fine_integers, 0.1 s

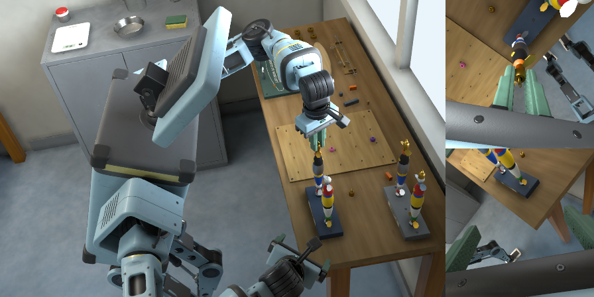R 418 -276 1071, 27 75 -60, 83 -50 -26, 110. L 489 48 1103, 0 1 -100, -85 -53 0, 14. Base. Camera 392 -972 2126, -12 71 -70, 99 1 -15
41826,-27635,107084,-21260,-10282,-8368,11000,48934,4830,110281,-27410,15137,162,1409,0,0,0

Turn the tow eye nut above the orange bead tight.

41838,-27625,107077,-21262,-10281,-8366,11000,48985,4743,110294,-23287,20901,122,845,-2,-10,0
